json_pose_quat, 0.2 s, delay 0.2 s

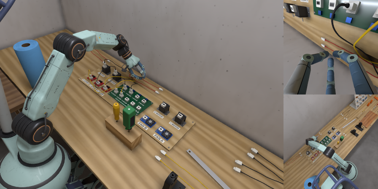R 612 -39 946, 25 -59 -77, 36 80 -49, 12, tips 0 -14 147, 13 7 147, -12 7 146. Base. Camera -97 -662 1679, 55 48 -69, 69 -73 4
{"arm": {"position": [0.612, -0.039, 0.946], "rotation": [0.176, 0.137, 0.931, -0.289], "gripper": 0.012, "thumb": [0.000, -0.014, 0.147], "index": [0.013, 0.007, 0.147], "middle": [-0.012, 0.007, 0.146]}, "base": [0.000, 0.000, 0.000]}

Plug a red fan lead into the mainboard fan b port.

{"arm": {"position": [0.645, -0.076, 0.937], "rotation": [0.132, 0.017, 0.919, -0.372], "thumb": [0.000, -0.013, 0.146], "index": [0.012, 0.007, 0.147], "middle": [-0.012, 0.007, 0.147]}}
